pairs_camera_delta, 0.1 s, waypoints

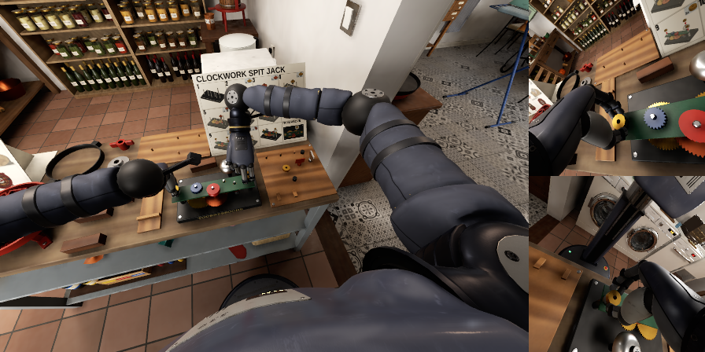R -50 -6 582, -1 60 80, 6 80 -60, 21, tips 15 28 124, 24 64 125, 6 65 125, -10 42 56, -22 42 51. L -273 39 554, -1 58 82, 55 68 -48, 21, tips 15 -28 124, 24 -64 125, 6 -65 125, -10 -43 56, -22 -42 51. Base. Camera 1403, 0 -58 -82

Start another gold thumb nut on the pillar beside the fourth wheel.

R: position x=+0 y=+3 z=+3 rotation rx=+0.1 ry=+0.5 rz=-0.2 grip=-14 thumb thumb_x=+2 thumb_y=+16 thumb_z=-4 index index_x=-1 index_y=-8 index_z=-2 middle middle_x=+0 middle_y=-7 middle_z=-2 ring ring_x=+0 ring_y=+0 ring_z=+0 little little_x=+0 little_y=+0 little_z=+0 | L: position x=-1 y=+0 z=+1 grip=-15 thumb thumb_x=+1 thumb_y=-15 thumb_z=-4 index index_x=-1 index_y=+7 index_z=-2 middle middle_x=+0 middle_y=+5 middle_z=-2 ring ring_x=+0 ring_y=+1 ring_z=+1 little little_x=+0 little_y=+0 little_z=+0 | base forward=+0 left=+0 turn_left=+0.0
